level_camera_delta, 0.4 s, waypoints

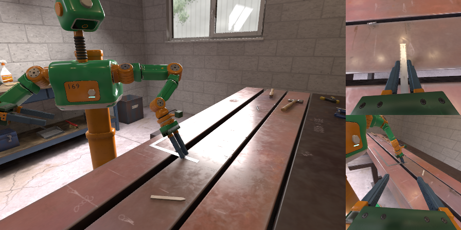R -419 219 621, 92 32 23, 27 -10 -96, 80. L 37 418 733, 46 83 -31, -56 0 -83, 19. Camera 1283, -1 32 95, 100 2 0

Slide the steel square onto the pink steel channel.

R501500500500500500500 L499504520503496502481
